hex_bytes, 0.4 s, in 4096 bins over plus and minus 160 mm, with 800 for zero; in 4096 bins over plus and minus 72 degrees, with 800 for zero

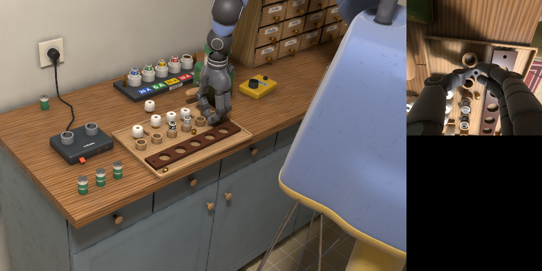R 111 917 1437, 0 100 0, 68 0 -74, 10, tips 0 -16 176, 15 15 178, -15 17 178. Camera 1817, 5 57 82, 100 -9 0

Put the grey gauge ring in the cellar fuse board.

7EE6A9535800800800F4B800800800800800800800800800
